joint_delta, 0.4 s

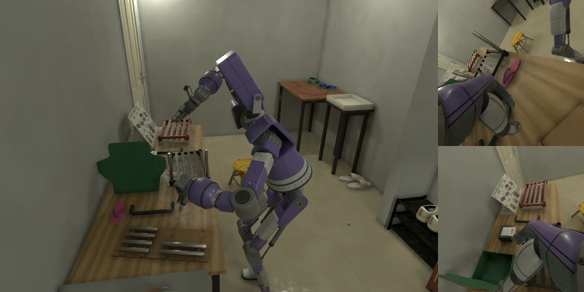R joints 10 134 34 135 -99 73 6, 477 -238 422, 74 26 -62, 4 -93 -35, 96, tips 15 -12 123, 21 106 124, 4 106 125, -13 107 122. L joints 71 56 -59 108 90 -60 -75, 457 150 111, 33 -4 -94, 29 95 6, 30, tips 15 -24 125, 21 -69 125, 4 -69 125, -13 -69 122. Torso joints 431. Base. Camera 407 1249 955, -11 -89 -43, -99 13 -1

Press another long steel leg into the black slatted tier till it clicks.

R499501500499500500500500 L521514529298639349370500t499501500i500500500m499500500r500500500
